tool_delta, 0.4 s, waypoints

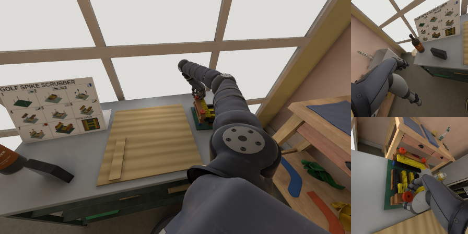R 151 470 675, 0 100 0, 91 0 -41, 25, tips 14 24 125, 24 65 125, 6 64 125, -10 43 56, -22 42 51. L -463 143 -108, 0 100 0, 79 0 -61, 96, tips 15 12 123, 21 -106 124, 4 -106 125, -13 -107 122, -28 -104 102. Base. Head -52 44. Camera 604, 0 70 71, 100 0 0

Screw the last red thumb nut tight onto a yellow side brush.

R524527498500500475509t500496499i500507500m500507500r500499500l500500500 L500501500 B500500500
